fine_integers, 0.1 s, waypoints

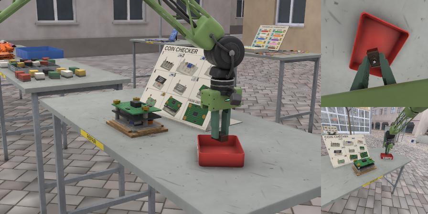R 939 -290 907, 0 0 -100, -100 -1 0, 25. Base. Camera 264 -1069 1245, 51 83 -24, 85 -52 0
93875,-29019,90744,22333,-22047,-42,2480,0,0,0

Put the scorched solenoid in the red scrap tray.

93875,-29019,89244,22272,-22109,-45,1362,1,34,1
